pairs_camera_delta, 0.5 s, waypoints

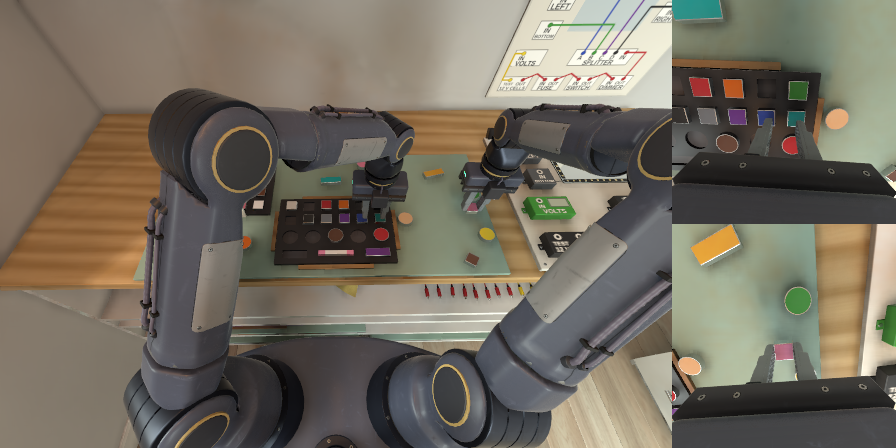R 330 -46 701, 1 55 84, 100 4 -3, 25. L 90 -27 688, 0 55 83, 100 3 -2, 31. Base. Head -1 56. Camera 611, 0 -55 -83

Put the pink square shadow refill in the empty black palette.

R: position x=-189 y=-18 z=-9 rotation rx=-0.1 ry=-1.2 rz=-1.2 grip=-7 | L: position x=-191 y=+28 z=-29 rotation rx=+0.2 ry=+13.7 rz=+20.8 grip=+17 | base forward=+0 left=+0 turn_left=+0.0
